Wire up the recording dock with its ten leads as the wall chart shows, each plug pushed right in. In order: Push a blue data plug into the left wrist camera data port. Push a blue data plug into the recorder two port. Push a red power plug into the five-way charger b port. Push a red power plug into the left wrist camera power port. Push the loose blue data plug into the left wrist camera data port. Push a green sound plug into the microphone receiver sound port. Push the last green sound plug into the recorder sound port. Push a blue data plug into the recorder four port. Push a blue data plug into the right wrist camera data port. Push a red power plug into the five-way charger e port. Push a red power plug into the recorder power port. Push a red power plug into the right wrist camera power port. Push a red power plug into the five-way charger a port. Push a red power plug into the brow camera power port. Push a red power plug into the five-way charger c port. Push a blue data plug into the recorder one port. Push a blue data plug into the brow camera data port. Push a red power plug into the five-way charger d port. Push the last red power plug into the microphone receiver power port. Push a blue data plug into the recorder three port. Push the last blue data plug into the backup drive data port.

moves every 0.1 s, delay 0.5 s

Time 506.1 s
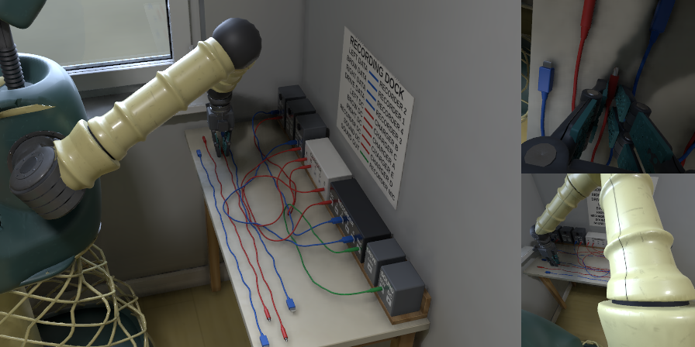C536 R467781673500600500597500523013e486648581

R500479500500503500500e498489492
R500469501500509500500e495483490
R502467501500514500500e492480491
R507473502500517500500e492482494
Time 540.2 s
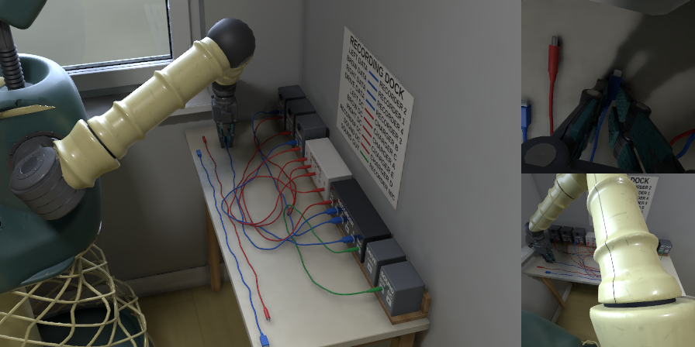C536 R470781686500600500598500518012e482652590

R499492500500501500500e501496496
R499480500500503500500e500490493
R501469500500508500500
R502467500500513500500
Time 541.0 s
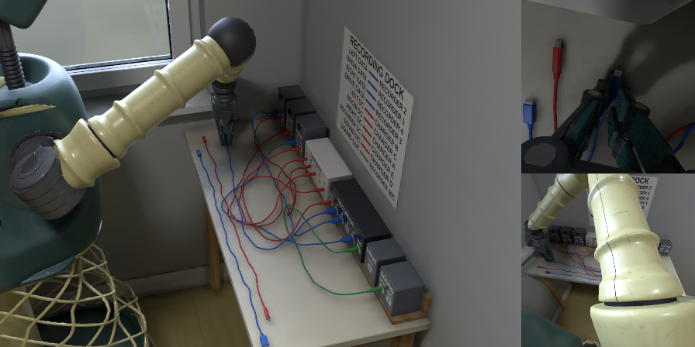C536 R470777686500600500599500516011e482650589

R516498503500518500500
R516499504500518500500
R516500504500518500500
R516500503500518500500
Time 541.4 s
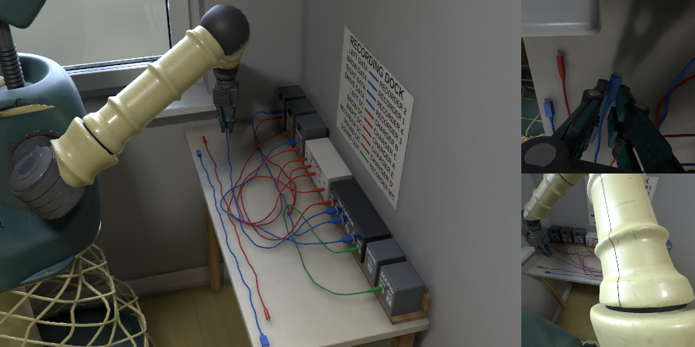C536 R472766687500600500600500492011e478642587

R516500504500518500500e498501504
R516500504500518499500e499502504
R516500504500518499500e498502504
R516500503500518500500e497501505
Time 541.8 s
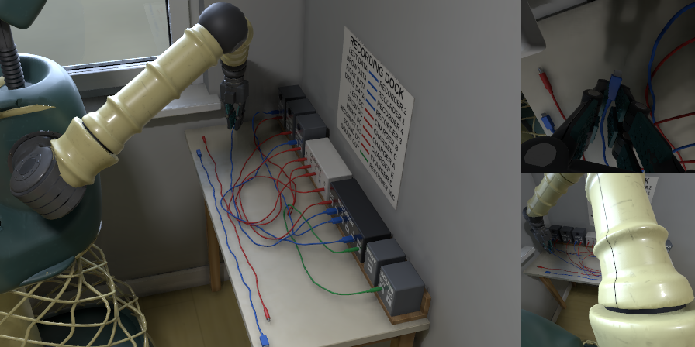C536 R479764688500600500594500466011e477642588

R516500503500518500500
R517500503500519500500
R516500504500518500500
R516500504500518500500
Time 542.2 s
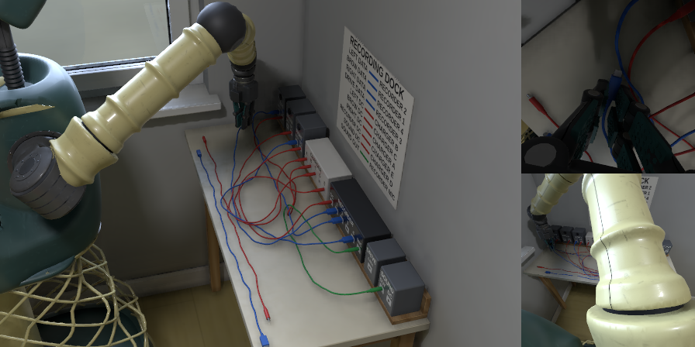C536 R486765690500600500581500442011e477642590

R516500503500518499500
R517502501501517499500
R518506498501515500500e504507501
R519511495500512500500e507510499
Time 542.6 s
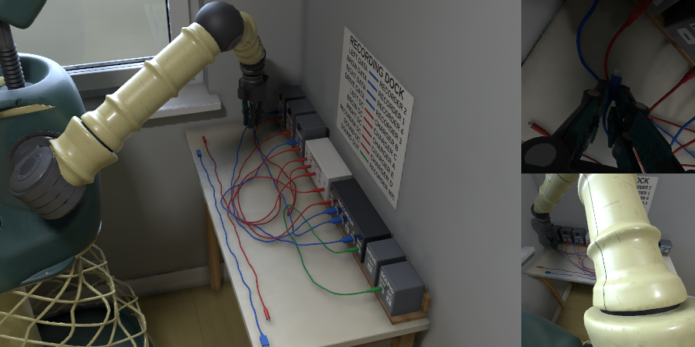C536 R493765691500600500562500422011e475643592

R517510495500508500500
R513506498
R508502500500501500500
R505501501
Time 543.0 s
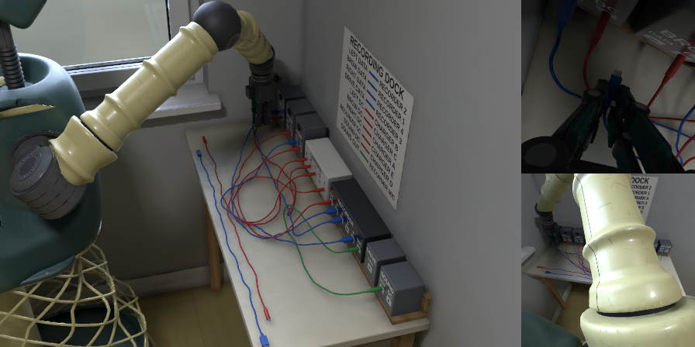C536 R500765693501600500539500408011e474643595

R503500501
hold
hold
hold
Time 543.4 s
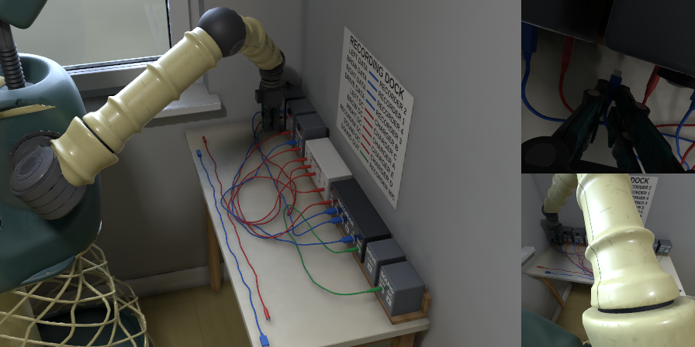C536 R507769691500600500527500404011e476647594

R502500500
R504500500
R505500501500501500500
R505500501
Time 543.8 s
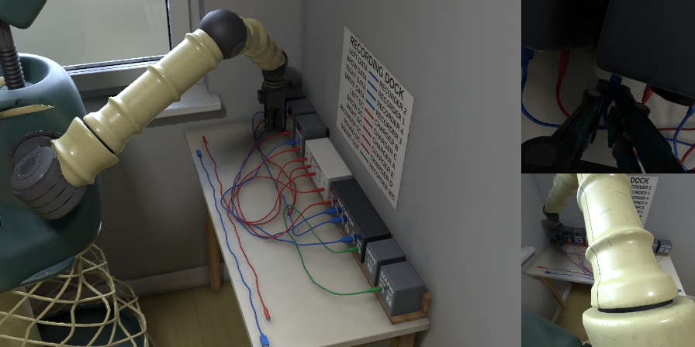C536 R509769691500600500527500404011e477648595

R505500501
R505500501
R505499502
R506499502500500499500
R507500502
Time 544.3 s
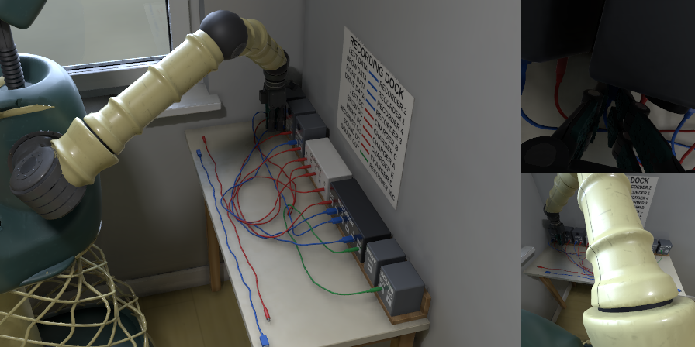C536 R510769692500600500527500404011e477649595

R508500502
R509500502
R508500502
hold
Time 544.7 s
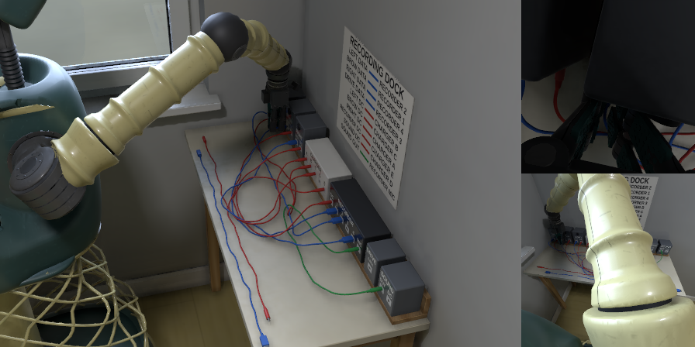C536 R512769692499600500526500404011e478651595

hold
R503500501
R500500500501500499510
R499499500
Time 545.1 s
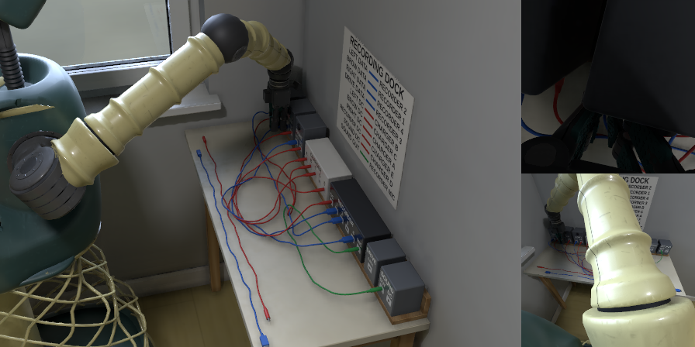C536 R513769692499600499526500404011e478652595

R499499499500500499500
hold
R499498500
R496490499
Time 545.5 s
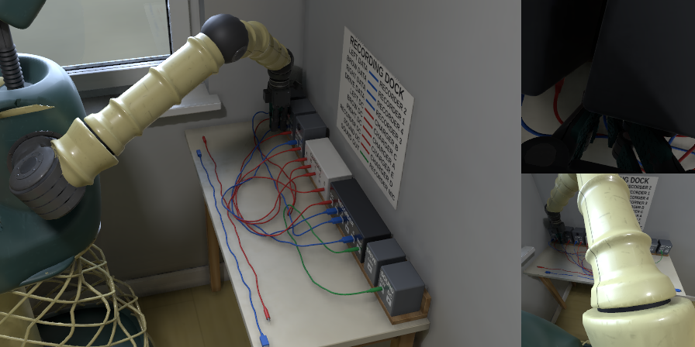C536 R513769692499600499526500404011e478651596

R490480498500498500500e497485492
R482476497500493500500
R478480497500487500500
R477490497500483500500
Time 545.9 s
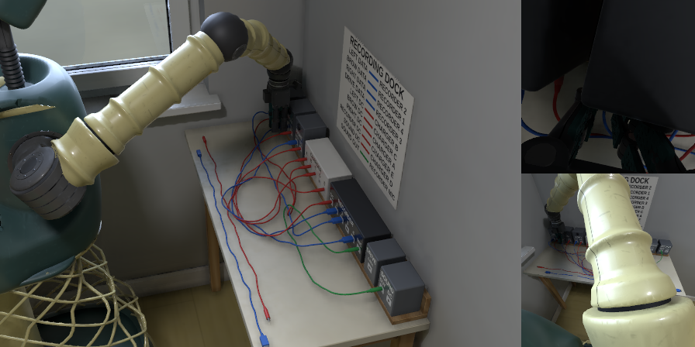C536 R513769692500600500526500404021e477650595

R478495498500482500500
R479499498500481501500
R479498498500481501500e503498494
R479499497499482500500e502498494
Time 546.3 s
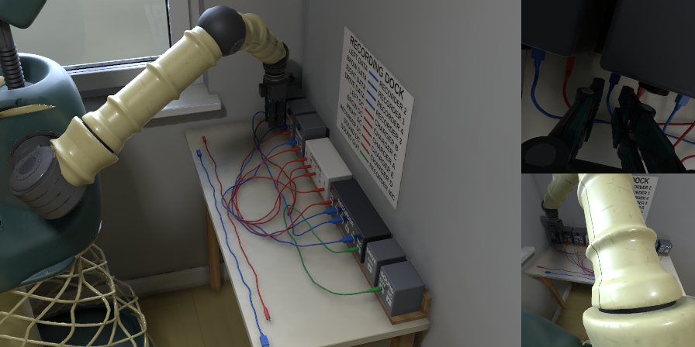C536 R509762691501600500531500405021e476645593

R478499497500482500500
R478499498500481500500
R478499498500481500500
R477500498500481500500
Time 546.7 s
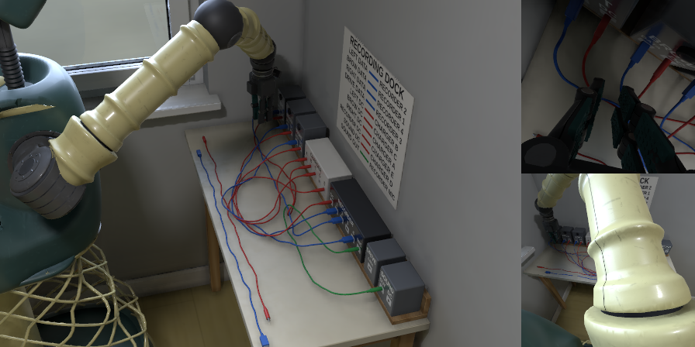C536 R499759690501600500555500416021e475640590

R477499498500482501500
R477500497499482501500e503501496
R477500497500482500500e503501496
R477501497500482500500e502500497
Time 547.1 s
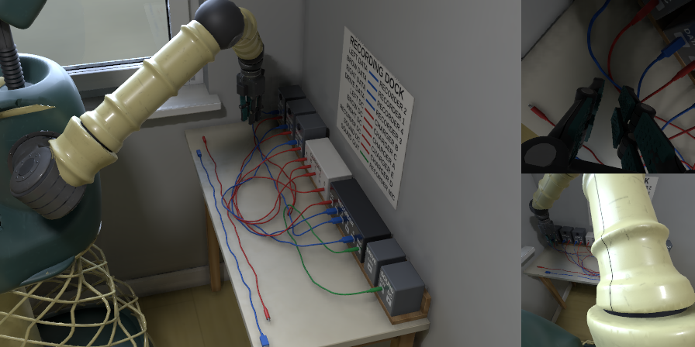C536 R490759689501600500576500435021e476639588

R476500497500481500500e502500498
R476501497500481500500
R476501497500481500500
R475501497500481500500
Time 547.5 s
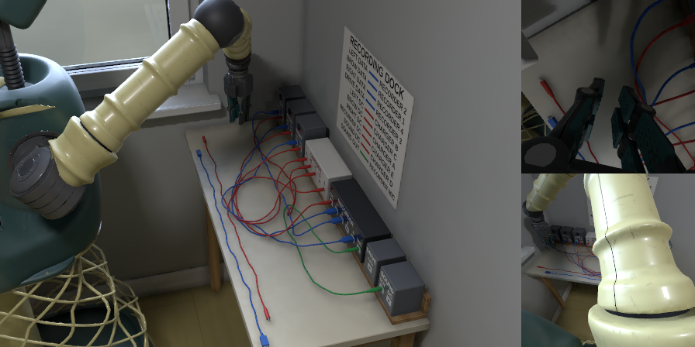C536 R480759688500600500591500458021e476638586

R476503497500482500500
R476508497500482501500
R479514498500483501500e504511505
R484523498500488500500e504514508
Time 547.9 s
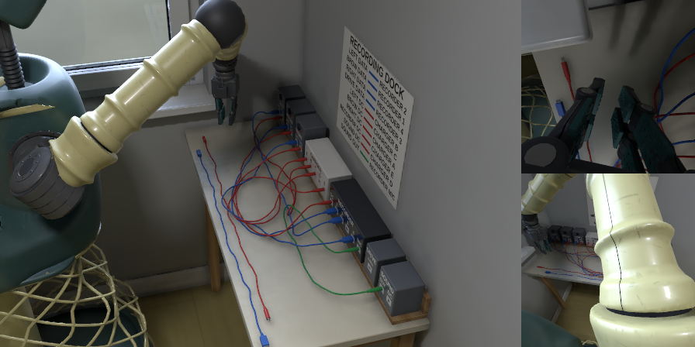C536 R470759687501600500599499485021e476638585

R489528499500493500500e503515511
R495524499500497500500e503513509
R499517499500499500500e502509506
R500510499
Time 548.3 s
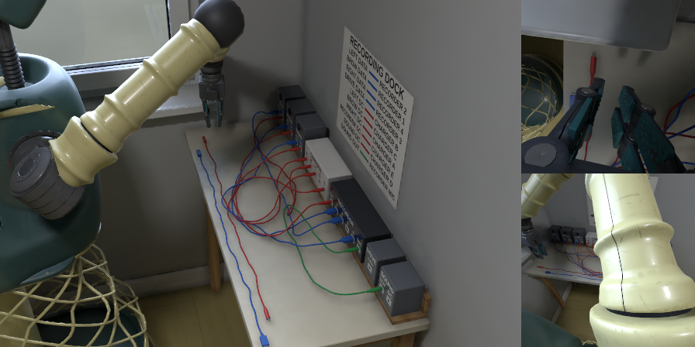C536 R459761685501600500599499513021e476638586

R500506500
hold
hold
hold
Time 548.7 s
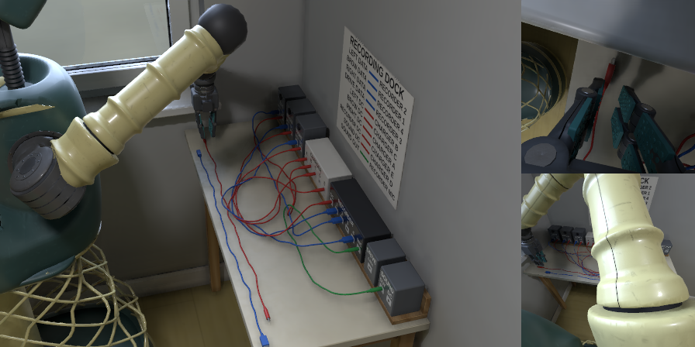C536 R455771685500600500597500526021e477644590

R497506500500500500496
R495512499
R496514499
R498511499
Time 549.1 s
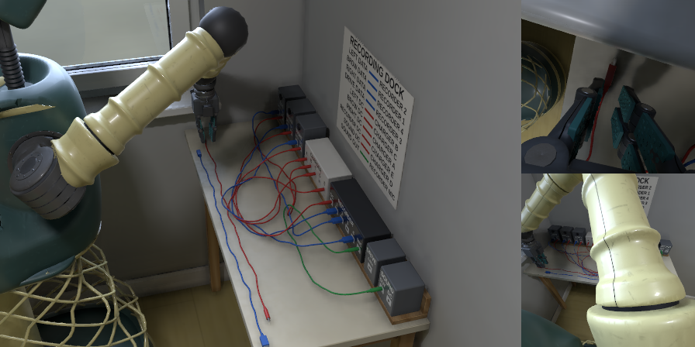C536 R455774685500600500597500526021e478646591

R499508499
R500506500
hold
hold
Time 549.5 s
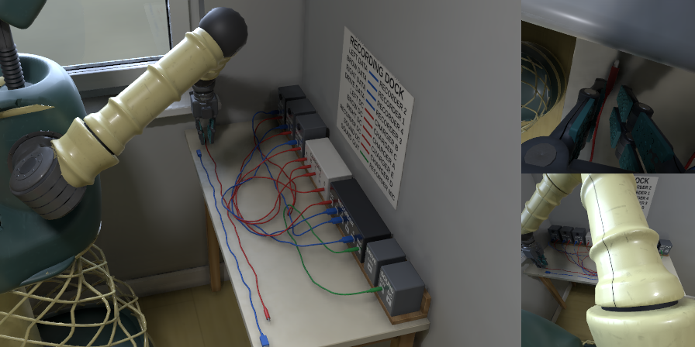C536 R454777685500600500597500526017e477646592

R500502500500499500491
R500502500500499500491
R499502500500500501492
R499501501501500501495
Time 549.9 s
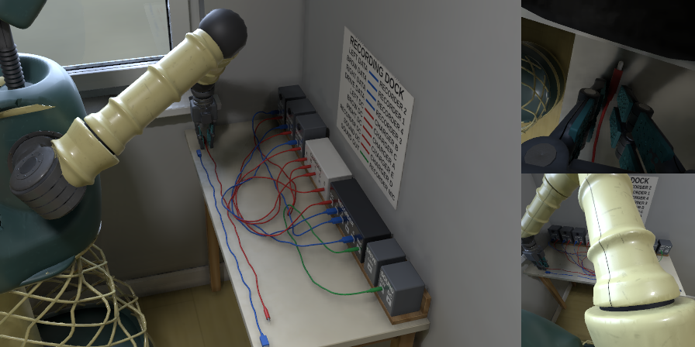C536 R453781684500600500597500526017e477648594

R499501501500500500500
hold
hold
hold
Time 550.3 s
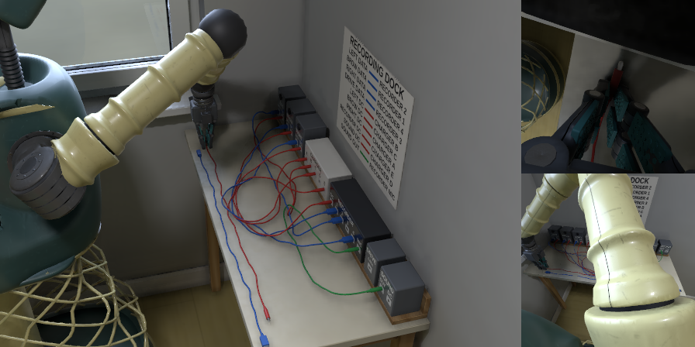C536 R453781684501600499596500527009e477648594

R500491500e502497494
R500478500500502500500e501490490
R500463500500506500500
R501455499500509500500
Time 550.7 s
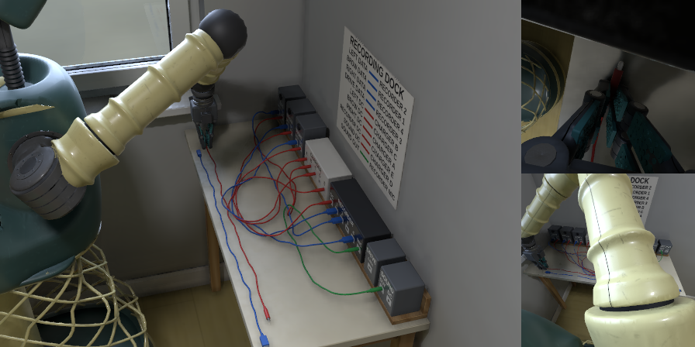C536 R453781684500600499596500526008e477648594

R505453495500513500500e494472479
R511458489500516501500
R519470481500518501500
R526484474499518500500
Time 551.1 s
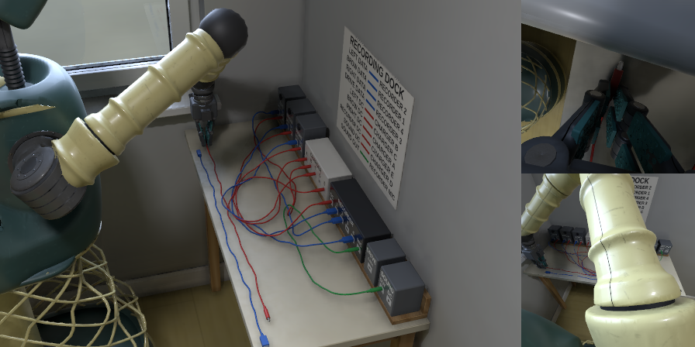C536 R453777685500600500597500525008e477646592

R530494469499518500500e506487472
R532498467500519500500e508490471
R533500466500519500500e506490472
R533500466499518500500e504490473
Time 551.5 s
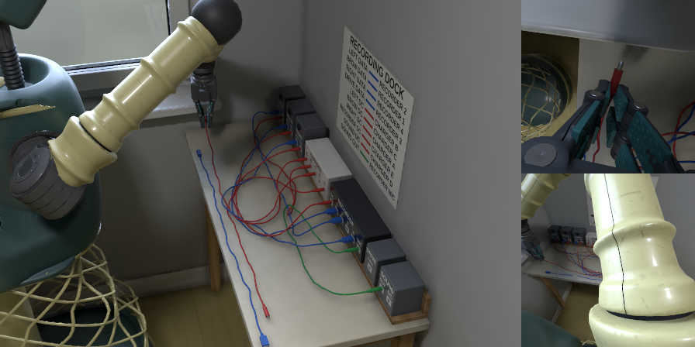C536 R455758682500600500600500507008e475634583

R532500466499518500500e504492473
R533500466499518500500e503492473
R533499466500519500500e503492474
R532500466500518500500e502493475
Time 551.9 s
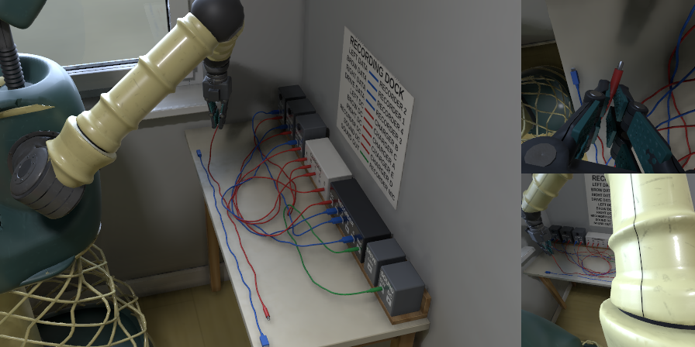C536 R468753670500600500598500479008e476627571

R532500467499518499500e502494476
R533500467499518499500e502495477
R533499467499518500500
R532500466500519500500
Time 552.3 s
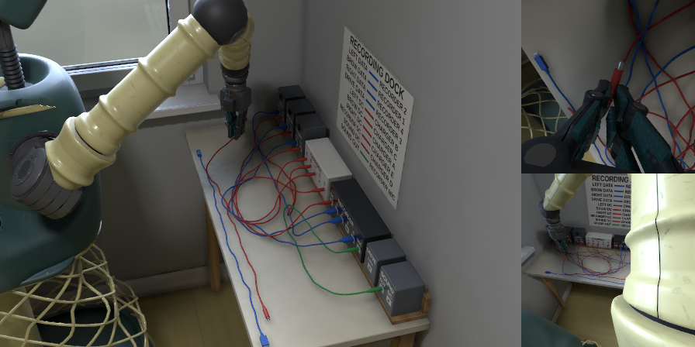C536 R482753655500600500588500453008e478624559

R533500466500519500500
R532500467499518500500e501498479
R532502467499518500500e503500481
R531506469499517499500e503501484
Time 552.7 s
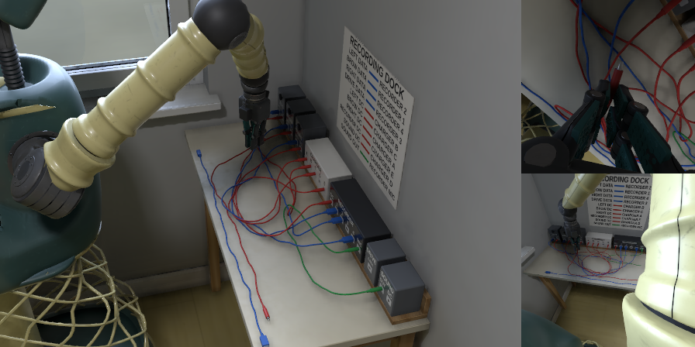C536 R496753640500600500572500431008e480621548

R524515476500513499500
R518524483500510499500
R513529489499507500500
R510529494499504500500
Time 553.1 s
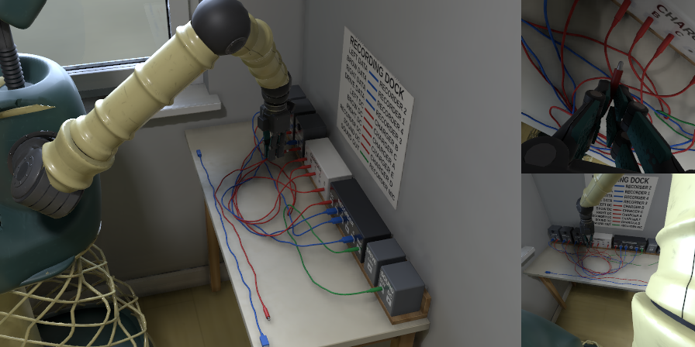C536 R510753626499600500550501414008e480620538

R509521498500502499500
R509511500
R507504501
R505502501
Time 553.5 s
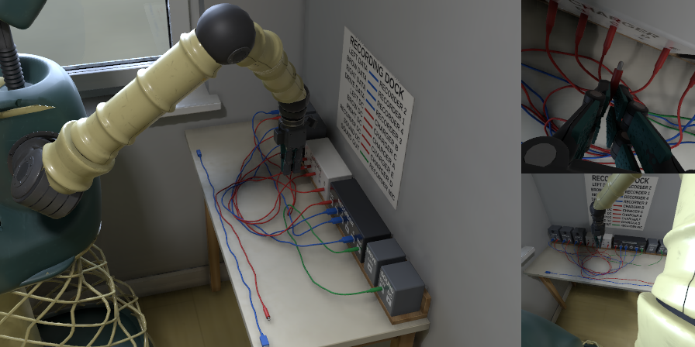C536 R521759615500600500531500405008e483622534

R503500501e503503497
hold
hold
hold
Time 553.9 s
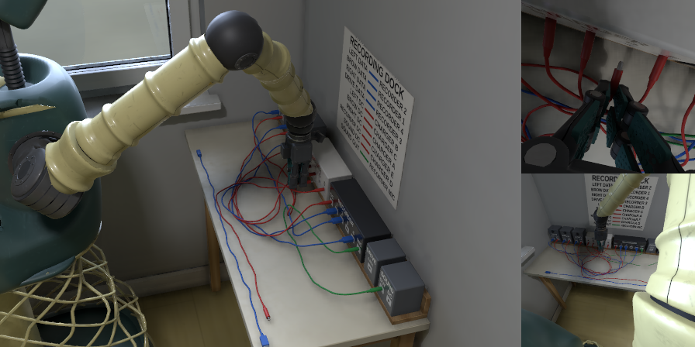C536 R526769613500600500527500404008e487627537

R501500501
R503500501500501500500
R504501501
R505501501
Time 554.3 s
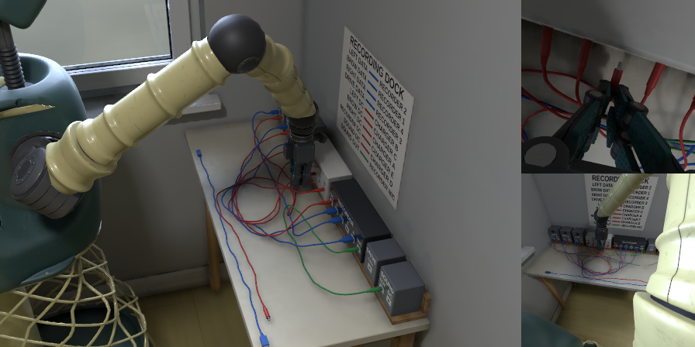C536 R527769614500600500527500404008e488629537

R505500502
R506499502
R506500502
R506501502
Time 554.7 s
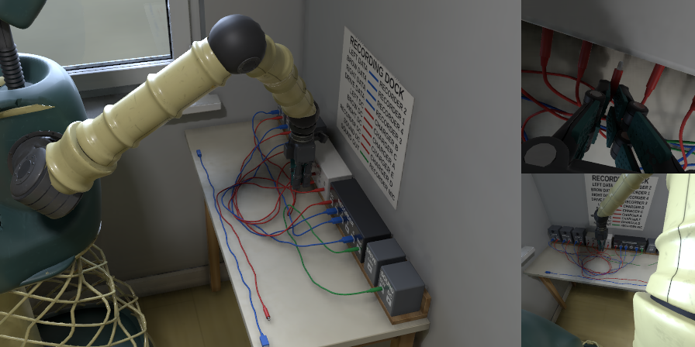C536 R528769614500600500527500404008e488629537

R507500502
R508501502
R509501503
R510501503
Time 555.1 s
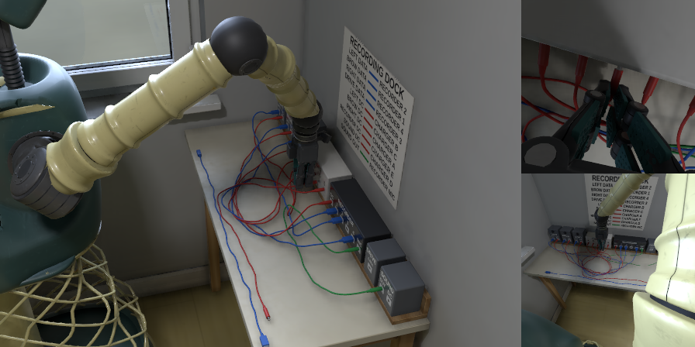C536 R530769614500600500526500404008e489630537

R508501502
hold
hold
R503500501
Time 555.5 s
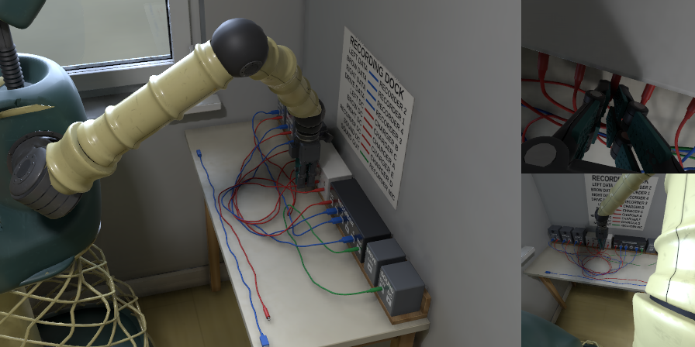C536 R531769615499600500526500404008e489631537

R500500500500500499511
R499499500
hold
hold
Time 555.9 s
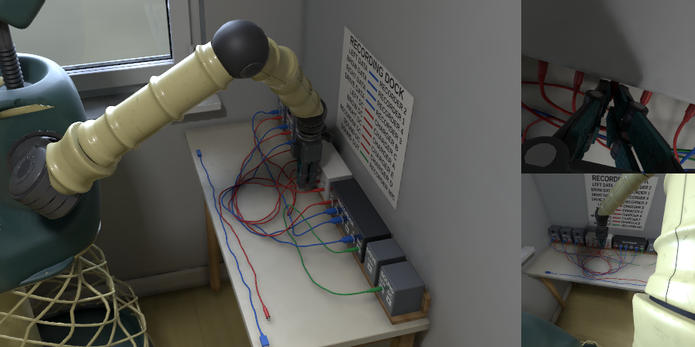C536 R532769615499600499526500404008e490632538

R499498500
R497489500
R495478499e492488489
R492468496e488483483
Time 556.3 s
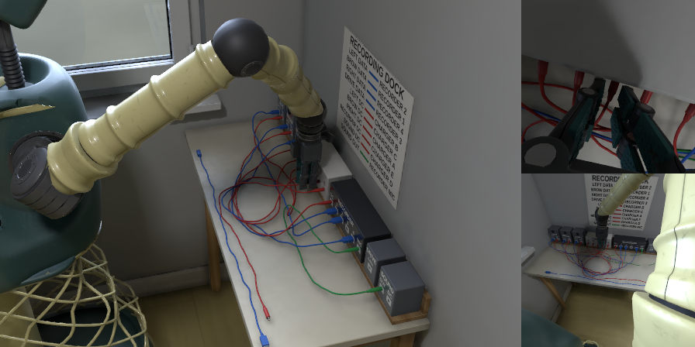C536 R532769615499600499526500404019e489631538

R491465491500503500504e485479481
R489474479500509500500
R489485466500514500500
R489494458500517501500
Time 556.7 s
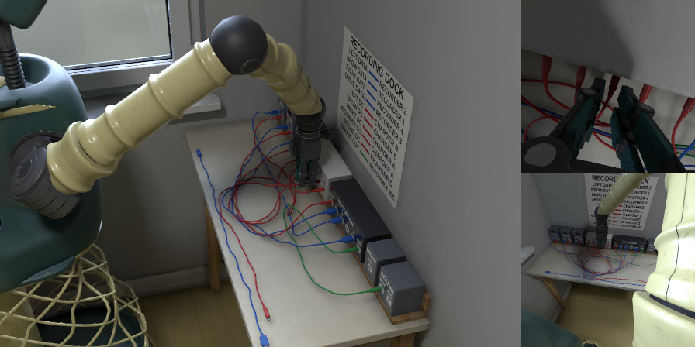C536 R531766615500600499526499404019e488630537

R490497455500518501500
R490499455500518500500e484484476
R489498456499518500500e483485477
R489498455499519500500
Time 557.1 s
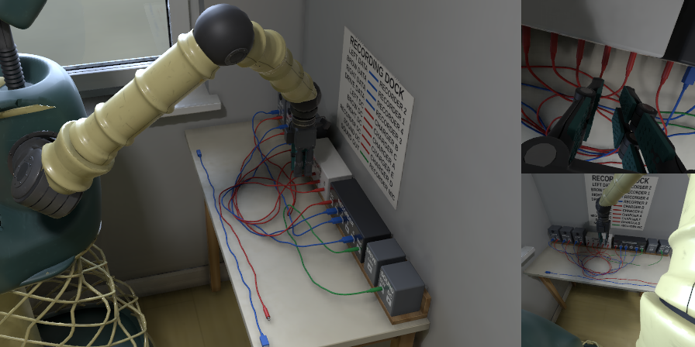C536 R527754608500600500518500402023e482621530

R489499455499519500500
R489499456499518501500
R489499455500518501500e483488480
R489499455500519500500e482488480
